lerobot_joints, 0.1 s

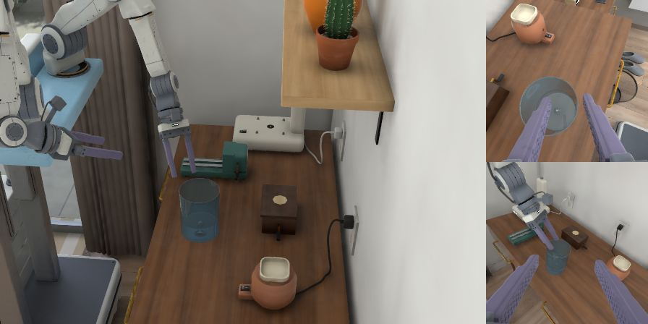R joints 72 13 139 58 74 22, 541 -312 1157, 67 56 -49, 67 -74 7, 80. L joints -29 42 118 119 22 30, 688 -131 968, 27 -53 -81, -89 -45 0, 45. Torso joints 805. Camera 922 -1484 1957, -4 82 -57, 100 6 2
{"right_j1.pos": 71.9, "right_j2.pos": 12.9, "right_j3.pos": 139.2, "right_j4.pos": 58.1, "right_j5.pos": 73.9, "right_j6.pos": 21.8, "right_grip.pos": 100, "left_j1.pos": -29.4, "left_j2.pos": 41.6, "left_j3.pos": 117.8, "left_j4.pos": 119.5, "left_j5.pos": 22.0, "left_j6.pos": 30.3, "left_grip.pos": 56, "t1.pos": 805.4}

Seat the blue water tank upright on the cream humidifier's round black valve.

{"right_j1.pos": 71.9, "right_j2.pos": 12.9, "right_j3.pos": 139.2, "right_j4.pos": 58.0, "right_j5.pos": 73.9, "right_j6.pos": 21.8, "right_grip.pos": 100, "left_j1.pos": -32.6, "left_j2.pos": 44.8, "left_j3.pos": 115.1, "left_j4.pos": 121.6, "left_j5.pos": 21.8, "left_j6.pos": 28.7, "left_grip.pos": 56, "t1.pos": 805.4}
